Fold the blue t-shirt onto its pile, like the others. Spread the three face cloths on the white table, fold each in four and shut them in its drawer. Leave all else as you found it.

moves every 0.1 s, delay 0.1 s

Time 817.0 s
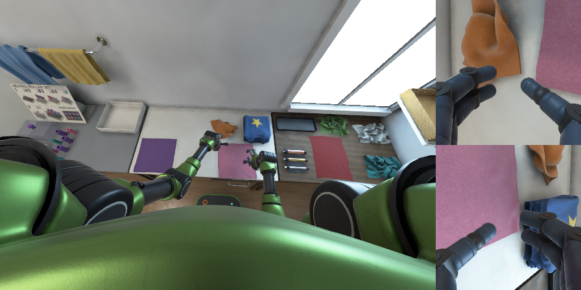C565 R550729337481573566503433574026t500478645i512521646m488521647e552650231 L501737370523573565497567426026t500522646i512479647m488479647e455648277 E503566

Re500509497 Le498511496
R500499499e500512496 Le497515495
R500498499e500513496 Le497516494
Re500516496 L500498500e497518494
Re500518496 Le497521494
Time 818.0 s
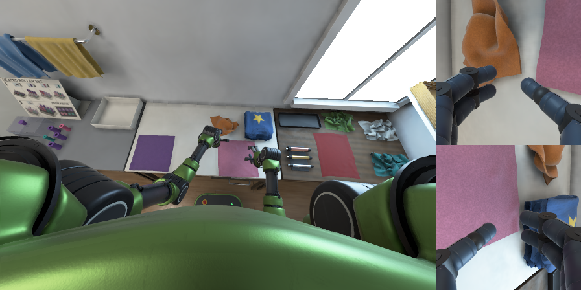C565 R550714337482573566503433574026t500478645i512521646m488521647e551649228 L501722370524573565497567426026t500522646i512479647m488479647e453648272 E503566

Re500524498 Le498525496
Re500524499 Le499525497
Re500524499 Le499525498
Re500524500 Le499525499
Re500525501 Le500525499
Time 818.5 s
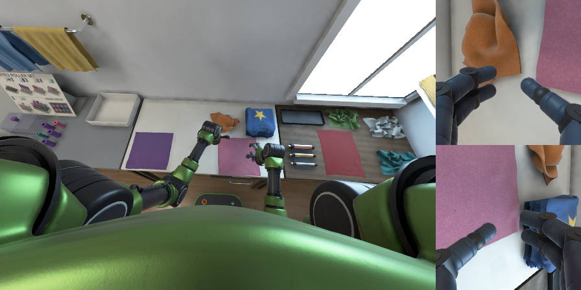C565 R550703337481573566503433574026t500478645i512521646m488521647e551649227 L501711370523573565497567426026t500522646i512479647m488479647e452649270 E503566

Re500525501 Le500525500
Re500525502 Le500524500
Re500522502 Le500521501
Re500518502 L500500499e500517501
Re500514502 Le501513501
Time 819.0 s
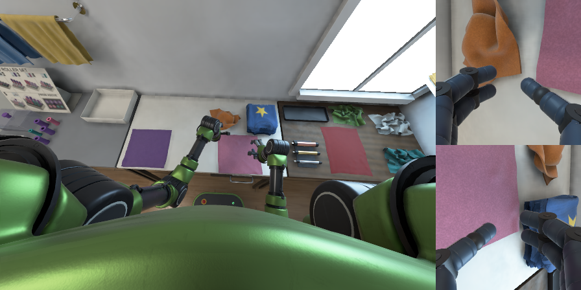C565 R550692337481573566503433574026t500478645i512521646m488521647e551649227 L501700370524573565497567426026t500522646i512479647m488479647e451649270 E503566

hold
R500501499e500507501 Le500507501
Re500505501
hold
hold
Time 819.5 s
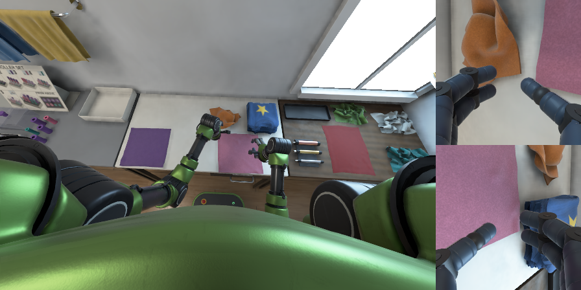C565 R550689337481573566503433574026t500478645i512521646m488521647e551650228 L501697370523573564497567426026t500522646i512479647m488479647e452650270 E503566

hold
B501500500
B508500501
B521500501
B534500502
B544500503
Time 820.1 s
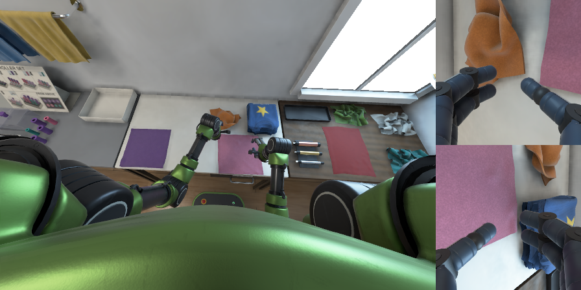C565 R551688338481572567503433574026t500478645i512521646m488521647e551650231 L501696372524572565497567426026t500522646i512479647m488479647e452650273 E503566

L500504505 B549500503
B550499503
B546499503
R499498496 B538500503
B527500502
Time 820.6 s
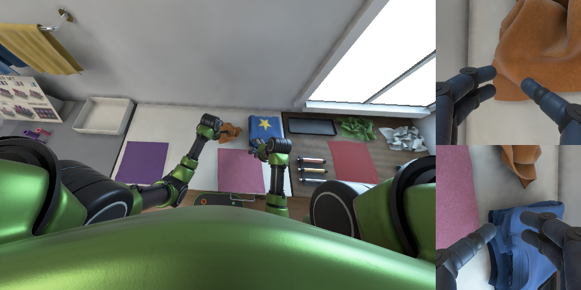C566 R550689336481573566503434575026t500478645i512521646m488521647e551650227 L501697370524573564497567426026t500522646i512479647m488479647e452650268 E503566

B514500501
hold
hold
R500499498
hold
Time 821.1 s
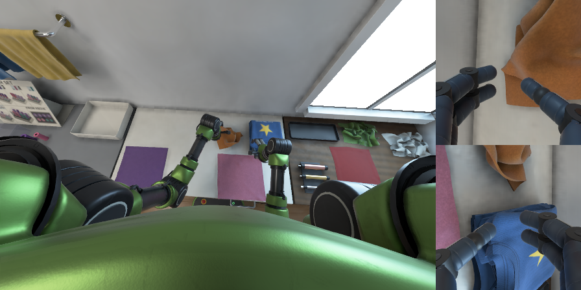C565 R550688336481573566503433574026t500478645i512521646m488521647e551650227 L501697370524573565497567426026t500522646i512479647m488479647e451650269 E503566

hold
hold
hold
hold
hold
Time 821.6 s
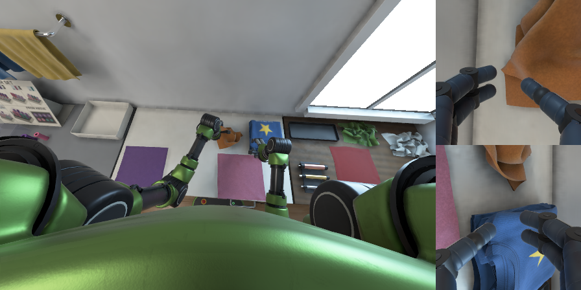C565 R550689336481573566503433574026t500478645i512521646m488521647e551650228 L501697370524573564497567426026t500522646i512479647m488479647e452650269 E503566

hold
hold
Rt500499500i500501500m500501500 Lm500499500
R497500500499501500500t500495500i500505500m500505500 L499499500499498500500t500505500i500495500m500494500
R494500500499502500500i500505500 L498499500498496499500
